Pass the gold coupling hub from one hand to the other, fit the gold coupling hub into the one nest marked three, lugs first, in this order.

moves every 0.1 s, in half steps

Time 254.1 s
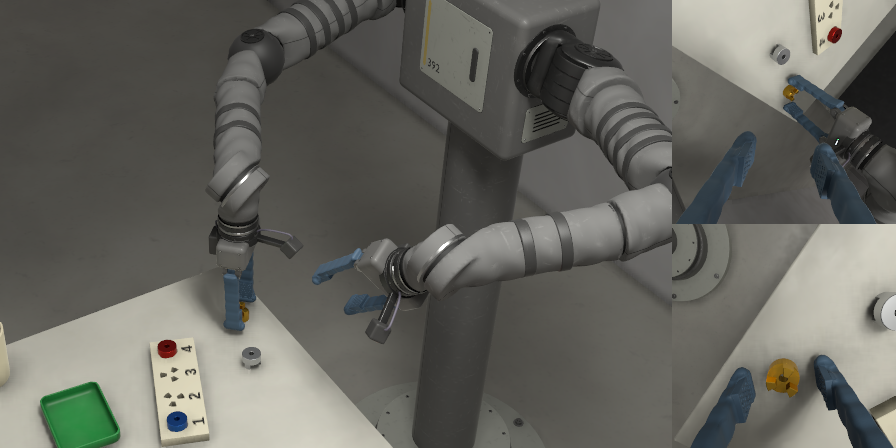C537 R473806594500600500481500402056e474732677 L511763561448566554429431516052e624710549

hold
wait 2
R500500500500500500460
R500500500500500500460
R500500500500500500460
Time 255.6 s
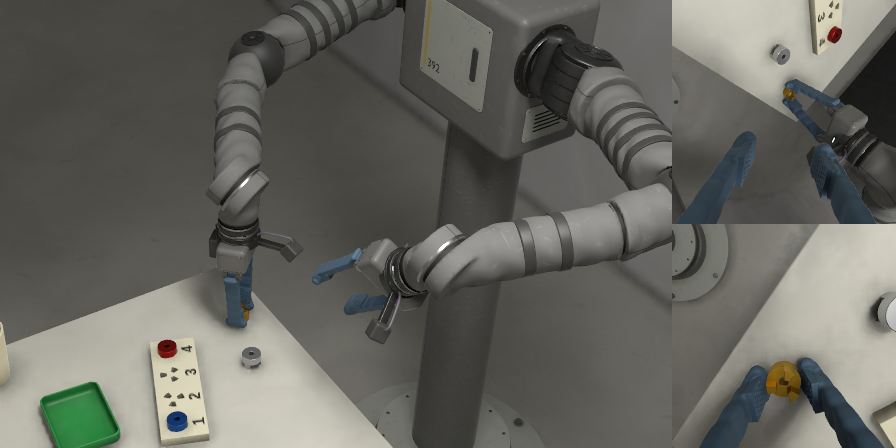C537 R473807594500600500481500402028e474733677 L511763561448566554429431516052e624710549

R502472499495512481500 L487504503505496503500
R502458499492518471500 L479506506509496505500
R504450499491522463500 L475506507511494507500
R504446499492524461500 L472506510512494508500
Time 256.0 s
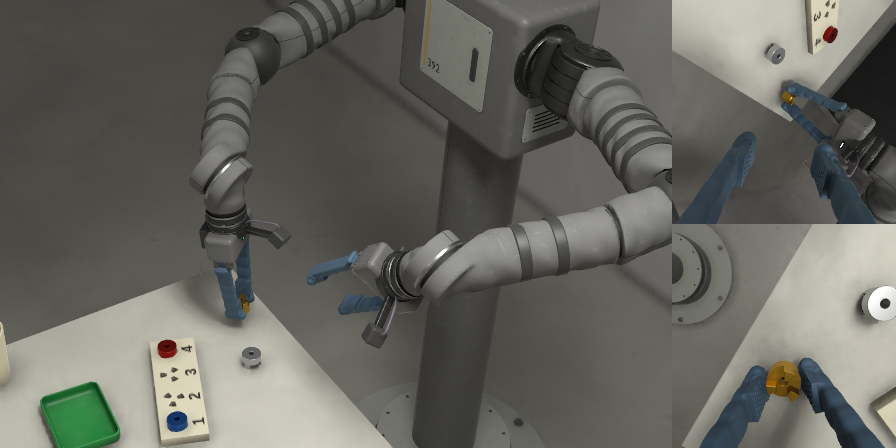C537 R473802594512599496473500404028e472732679 L508764562446563556430429512052e623711548

R504446499490524459500 L472506510512494508500
R504448499490526459500 L472506512512494508500
R504450499490526459500 L473506511512494508500
R503450498490526459500 L472504512512492508500
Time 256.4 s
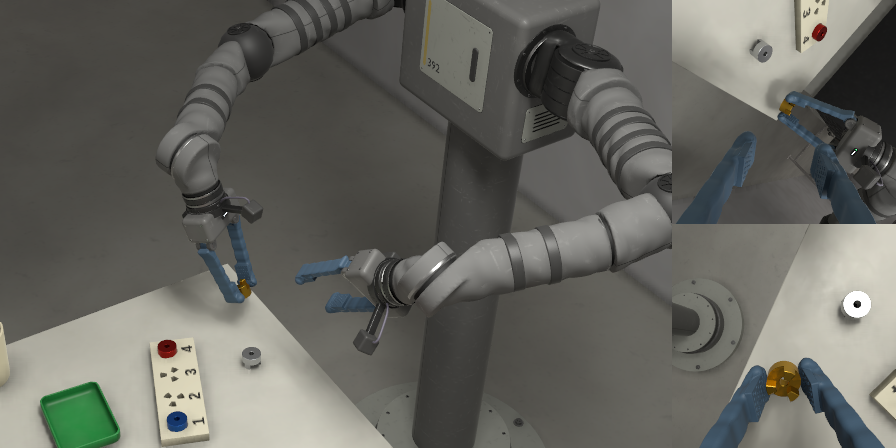C537 R474793593533594488459503409028e469733683 L503765563441557558433426505052e621713548

R503450498490524459500 L473504511512492508500
R502452499490524459500 L473504514512494508500
R503454498490524459500 L473504514512494508500
R502458499490526459500 L473504514512494508500
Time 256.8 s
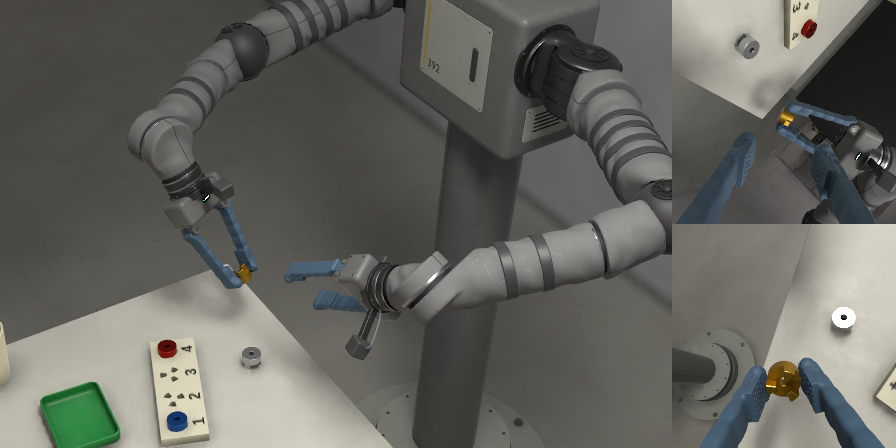C537 R474785593551583477449508415028e466735687 L499766566437550559437423497052e620716548

R502458499489526457500 L474504516511494507500
R502460499489526457500 L474504516511494507500
R500462497490526459500e495548532 L474502518512494508500
R502462496489524460500 L474502518512492508500
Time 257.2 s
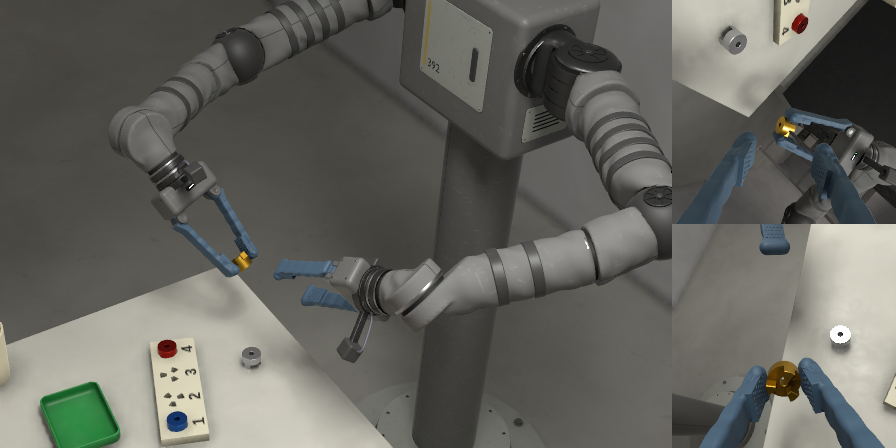C537 R474779593564568465439517422028e464741693 L495766568433544560440421490052e618718547

R502464496489524460500 L475502517513492507500
R502466496489524460500 L477502519512492508500
R501470494490526459500 L474500518512494508500
R502472493490526459500 L475502520512494508500
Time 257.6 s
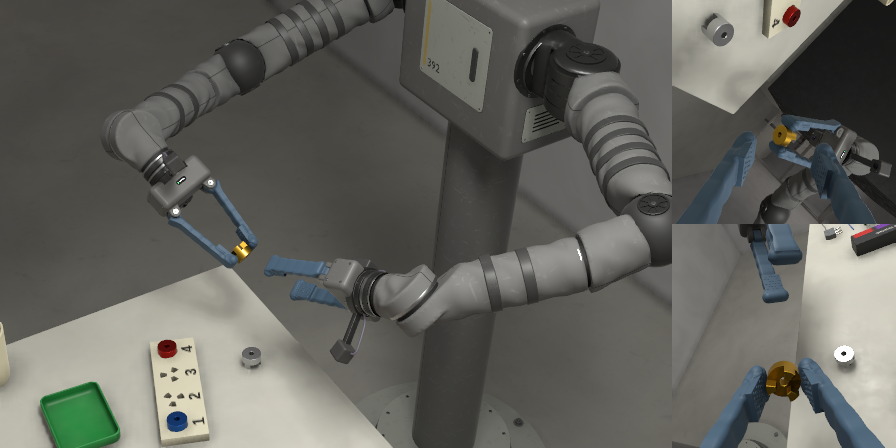C537 R475773592571551452434526430028e465749698 L491767571429537560444419483052e617721547

R502474493489526457500 L475500520512494508500
R502476493489526457500 L476500521512494508500
R502478493489526457500 L476500521512494508500
R502480493490526459500 L476500524513494507500
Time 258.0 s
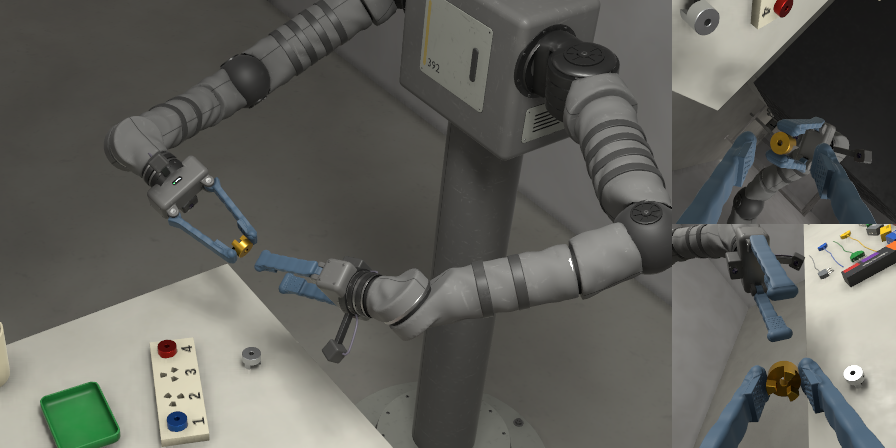C537 R475769591573531439432539438028e467760703 L487767575425529560448418475052e615724547

R502482493490526459500 L476500524512494508500e494534502
R503484490490524459500 L477500526512494508500e495538504
R503488490489524460500 L477500523512492508500e497540505
R503490490490522465500 L481498521511494507500e497534505
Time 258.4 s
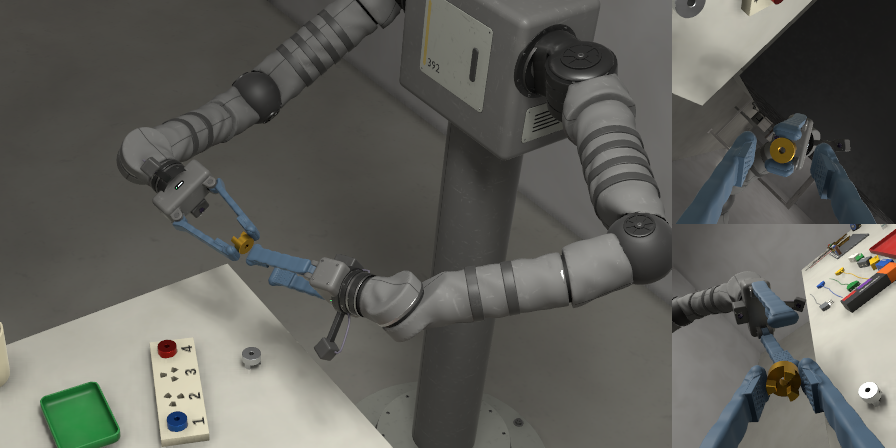C537 R475766589569511428434551445028e473771707 L483767579422522559453418468052e614730548

R502494493492518471500 L484498515509494505500e498528504
R502496496495512481500 L490500510
hold
hold
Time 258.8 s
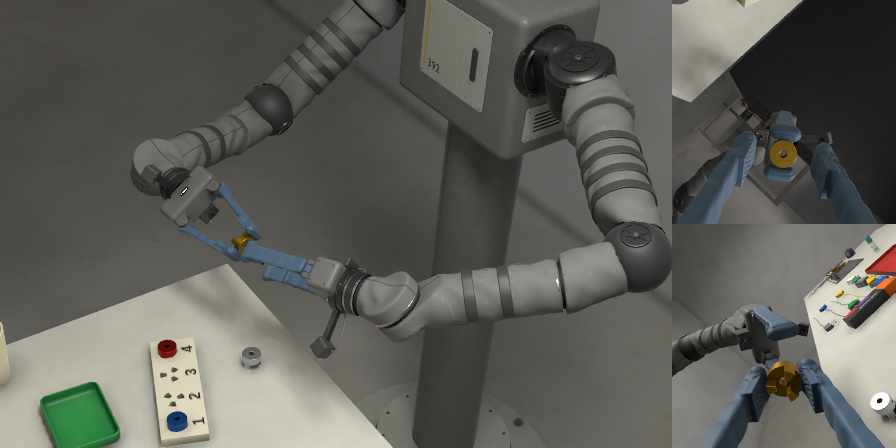C537 R476765588563500423436557448028e478778709 L481767581420518558455418464052e613733548

hold
hold
L492498512
L482498522e487516503
L474498531e481524505
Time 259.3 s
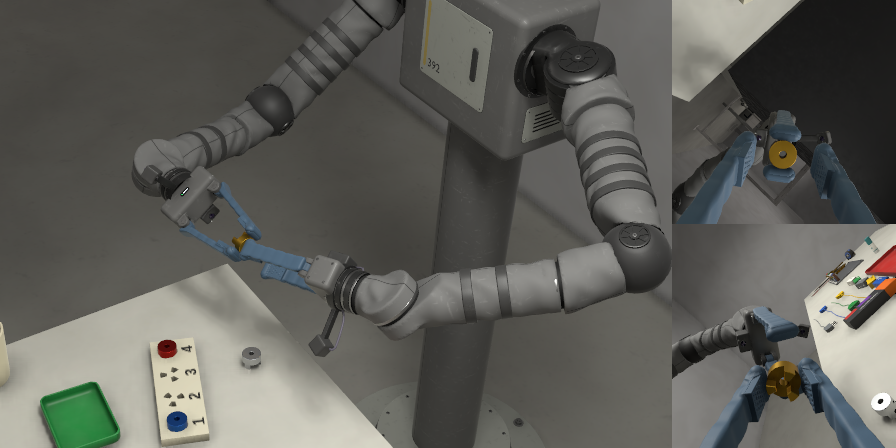C537 R476765588563500422437557448028e478778709 L480766582420518558455418464052e613734548

L471498534e478528505
L474498528
L480498523
L488500514
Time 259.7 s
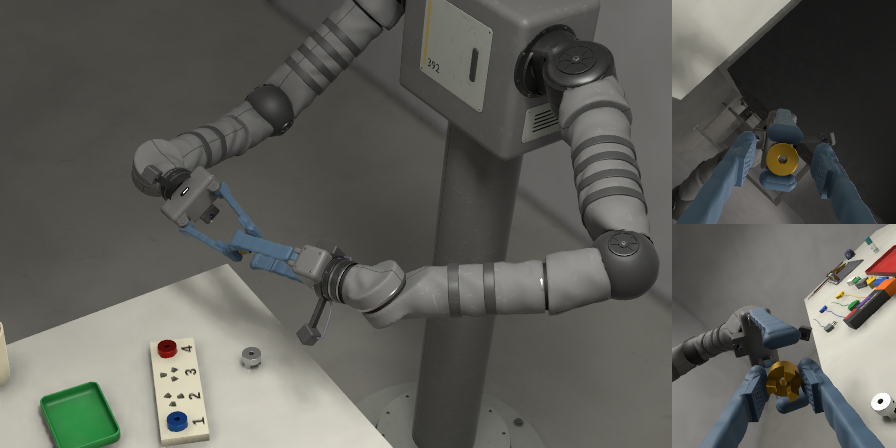C537 R476765588563500422437557448028e478778709 L475766587420518558455418464052e609737549

hold
hold
L500500500
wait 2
L500500500500500500460
L500500500500500500460
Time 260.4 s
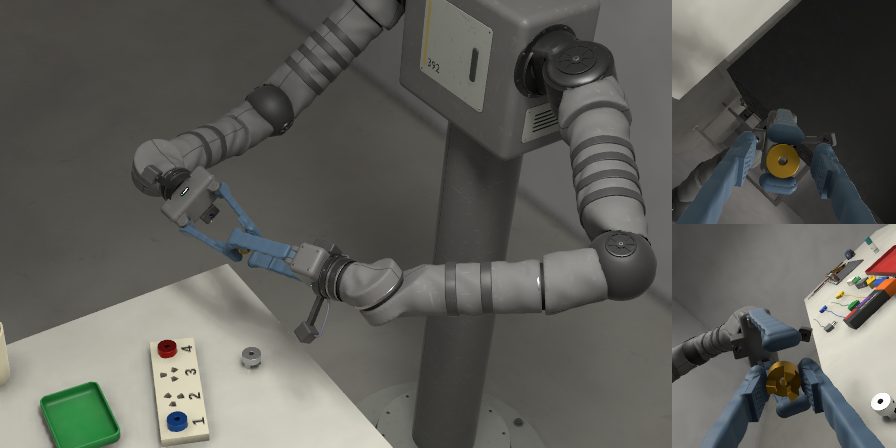C537 R476765588563500422437557448028e478778709 L475766588420518558455418464052e609738549

L500500500500500500460
L500500500500500500460
L500500500500500500471
hold
hold
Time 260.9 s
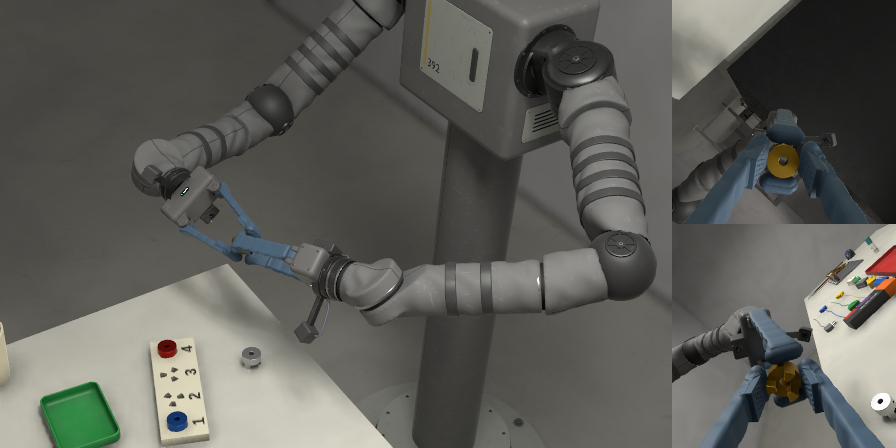C537 R476765588563500422437557448028e478778709 L475766588420518558455418464028e609738549

hold
R500500500500500500522
hold
hold
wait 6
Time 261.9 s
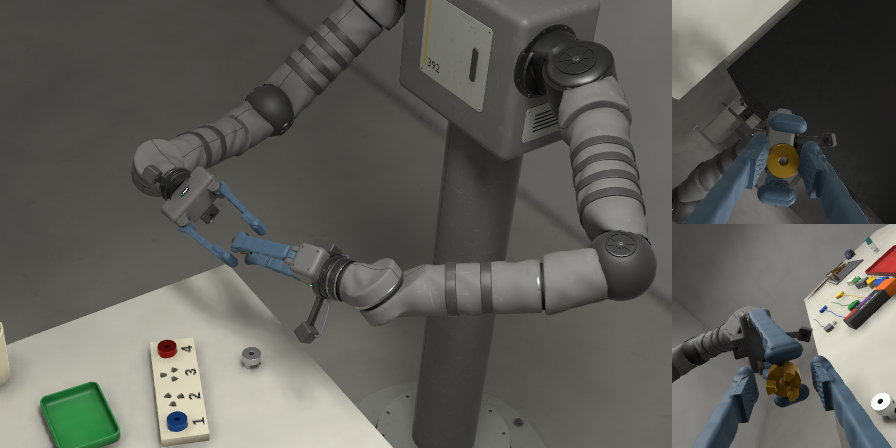C537 R476765588563500422437557448050e478778709 L475766588420518558455418464028e609738549

hold
R492500509 L503500498
R478500527 L508500491
R464500551 L509500485495500497500
R460500575 L509502483484502487500
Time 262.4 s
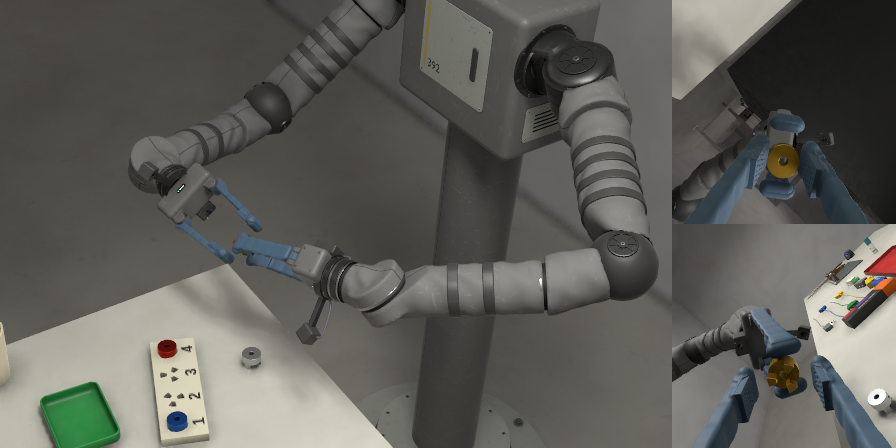C537 R473765592563500422436557448050e477778712 L476766587420518558455418464028e609737549

R457500593 L502506480474502480500
R457502606e488512581 L497506477466502473500
R460500604 L489510470462502471500
R464500590 L483512465461502470500
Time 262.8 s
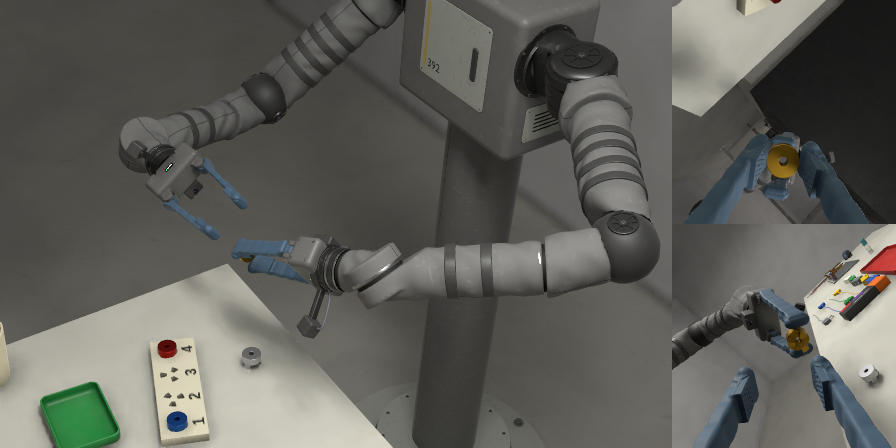C537 R466766608563500422436557449050e475780724 L475767583424536554445419478028e607727547

R474498564 L475514459461502470500
R486500537 L468516456460502468500
L464518455458500470500
L458518454458500470500e413418516
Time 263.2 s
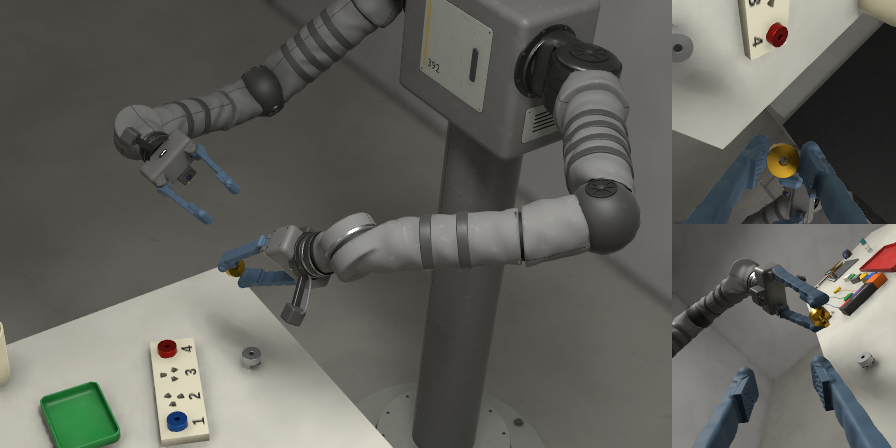C537 R463765616563500422436557449050e474780731 L471770577433559545432427495028e596714547

L457520452459500471500e406422523
L453522450459502471500
L453526450461502470500
L451528452461502470500
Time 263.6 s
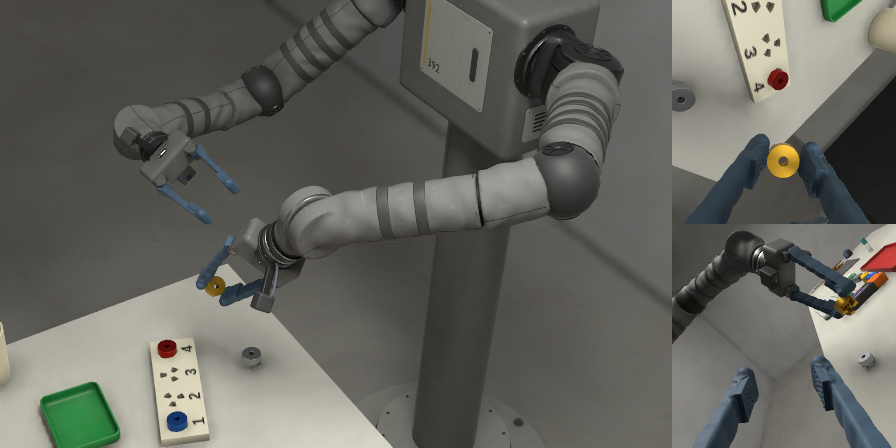C537 R463765616563500422437557448050e474780730 L464774569444577530422439511028e581703552

L451530455459500471500
L452530456459500471500
L455534459459500471500
L456536461459502471500
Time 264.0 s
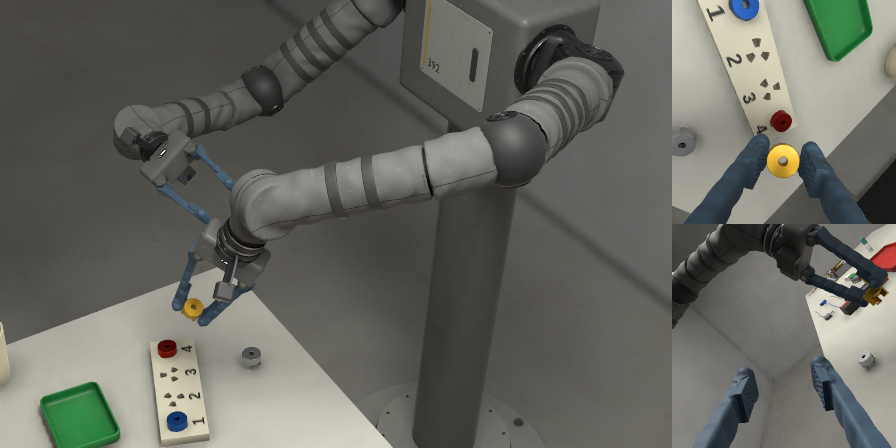C537 R463765616563500422437557448050e474780730 L456778562458590512413456523028e564697560

L461540464459502471500
L465542469459502471500
L470544472459502471500e405526573
L477546477459502471500e412542572
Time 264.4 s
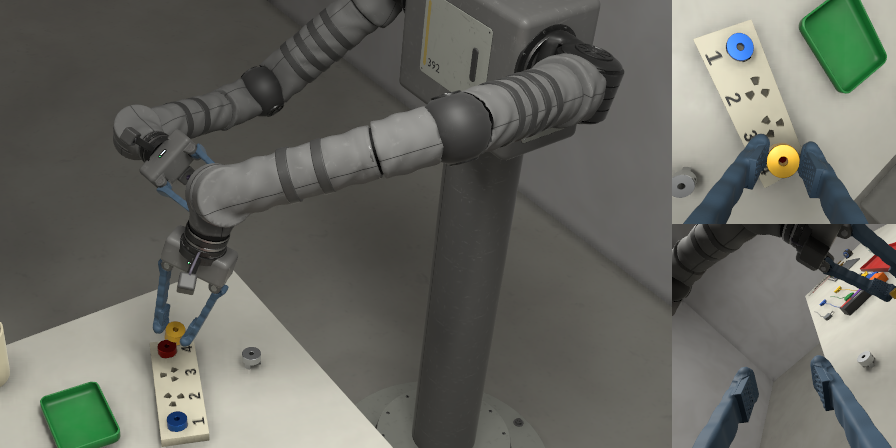C537 R463765616563500422437557448050e474780730 L450785556473596492408477532028e547698572

L484546482463502473500e426548564
L490542490469502476500e441546554
L496532495476500483500e461536538
hold
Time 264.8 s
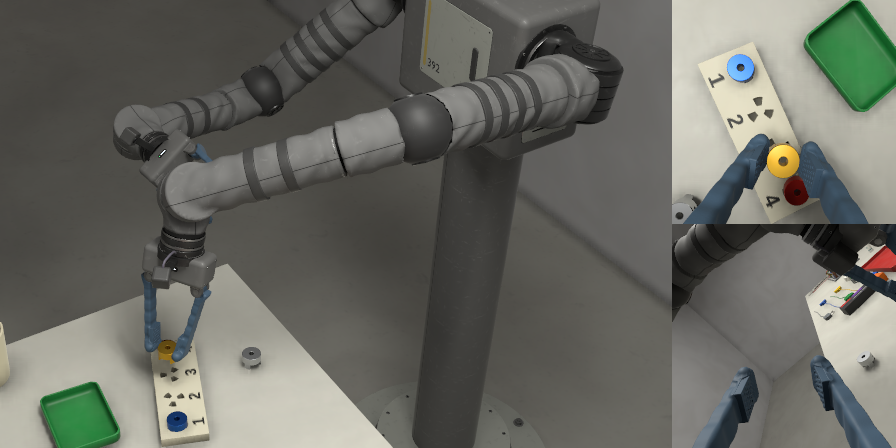C537 R463765616563500422437557448050e474780730 L448791554486596474407496535028e536705581

hold
hold
hold
hold
hold
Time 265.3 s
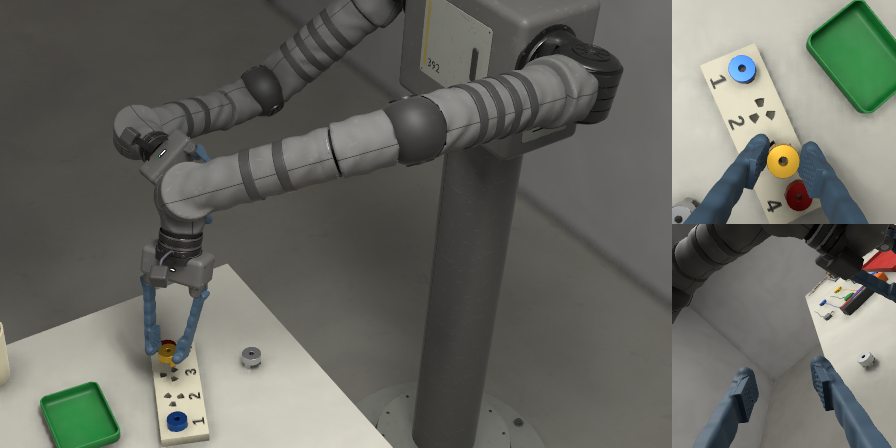C537 R463765616563500422437557448050e474780730 L448792554488595472406498535028e535707582

L501514502500502500500
L501528502
L501536502
L501532502
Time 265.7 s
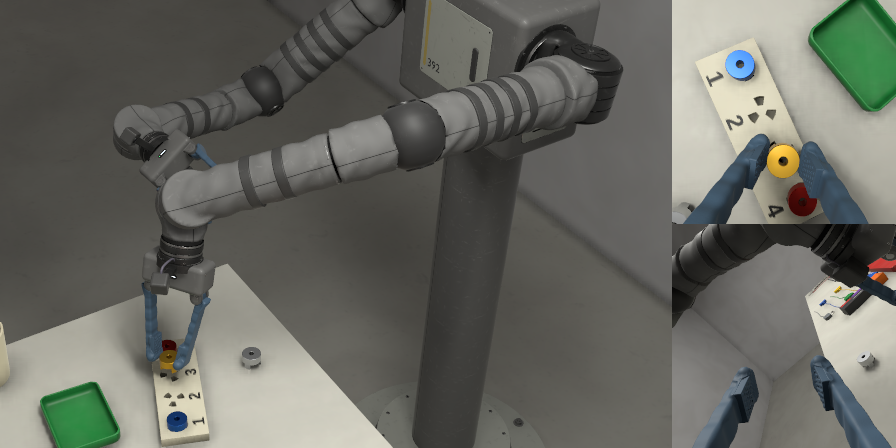C537 R463765616563500422437557448050e474780730 L448796554488595472407499536028e535708582

L500524500
L500520500
L500518500
L500516500
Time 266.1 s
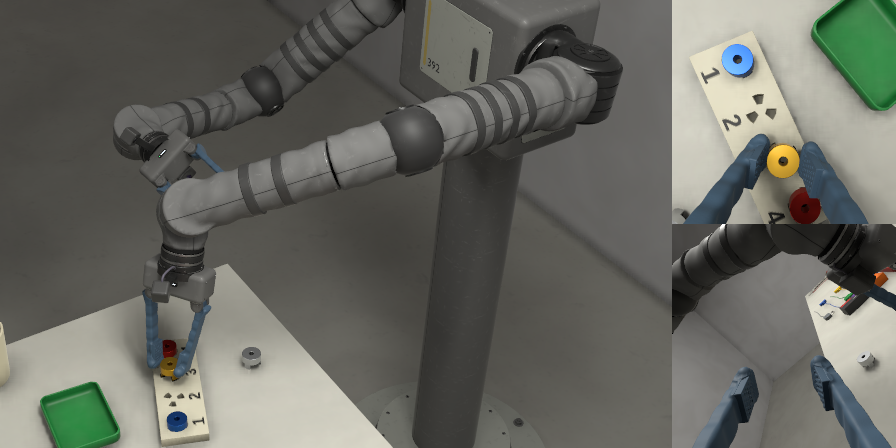C537 R463765616563500422437557448050e474780730 L448800554488595472407499536028e535711582

L500518500
L500520500
hold
hold
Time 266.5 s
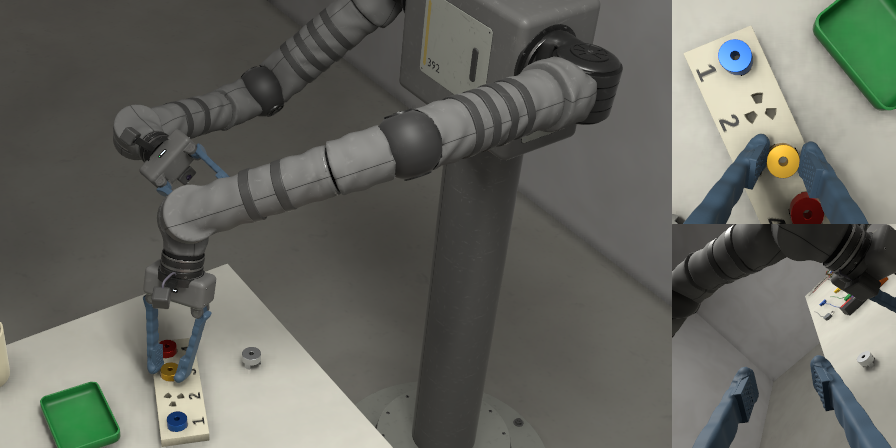C537 R463765616563500422437557448050e474780730 L448802554488595472407498536028e535713582

L500500500
hold
hold
L500500500500500500517
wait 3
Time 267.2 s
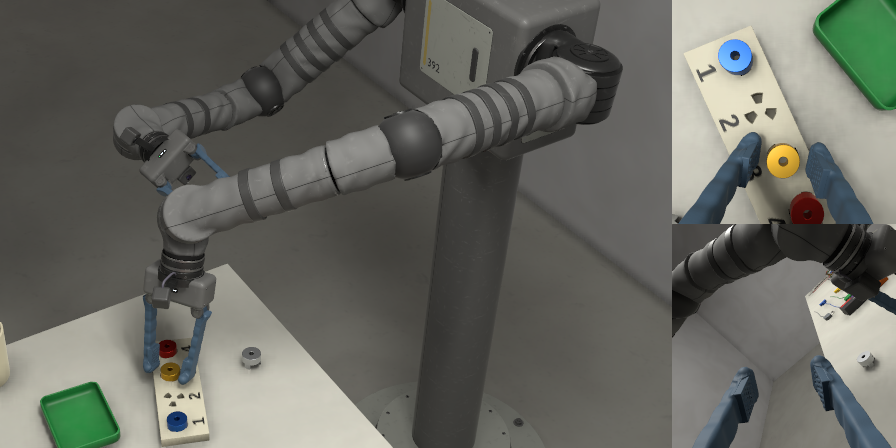C537 R463765616563500422437557448050e474780730 L448802554488595472407499536045e535713582

hold
hold
L500488500
L500468500
L500436500
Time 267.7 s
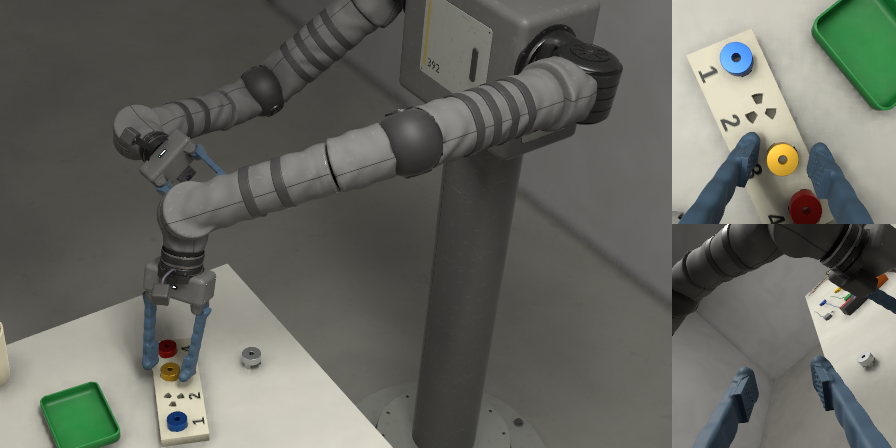C537 R463765616563500422437557448050e474780730 L448800554488595472407499536045e535712582

L500402500
L500382500
L500382500
L500408500
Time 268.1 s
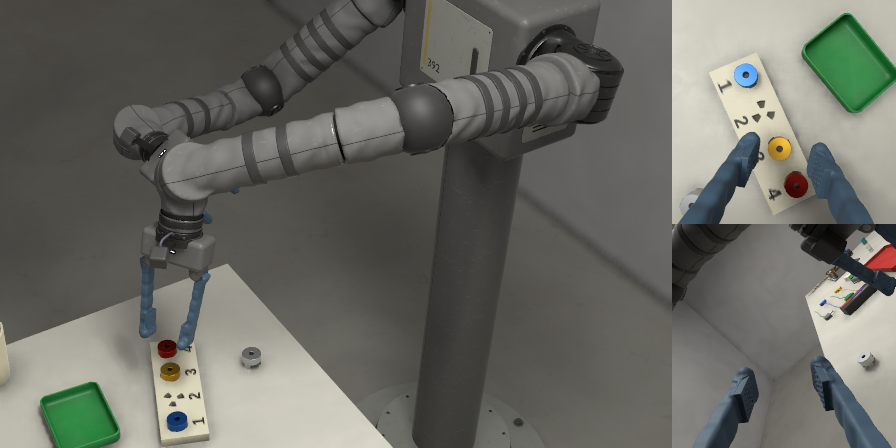C537 R463765616563500422437557448050e474780730 L448782554487595472407498536045e537701581

L500446500
hold
hold
hold
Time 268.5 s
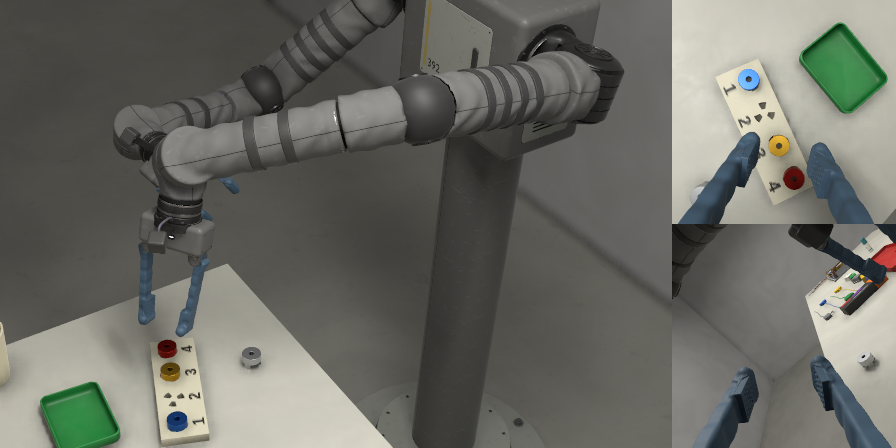C537 R463765616563500422437557448050e474780730 L448778554488595472407498536045e537698582

hold
hold
hold
hold
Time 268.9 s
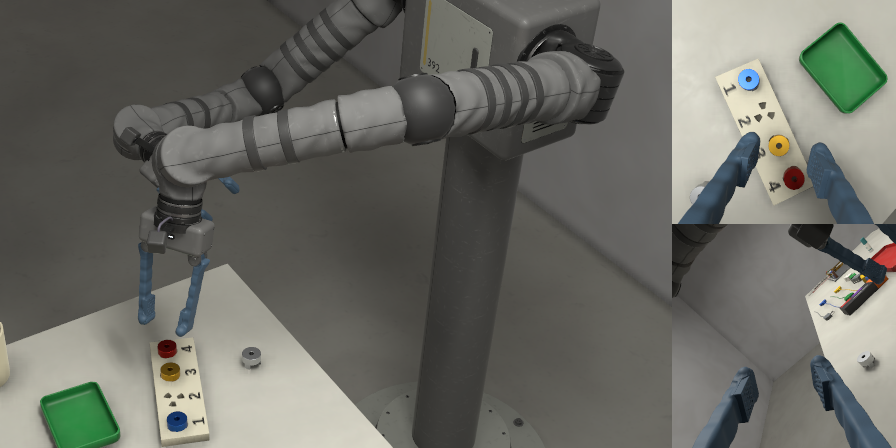C537 R463765616563500422437557448050e474780730 L448778554488595472407499536045e537698582

hold
hold
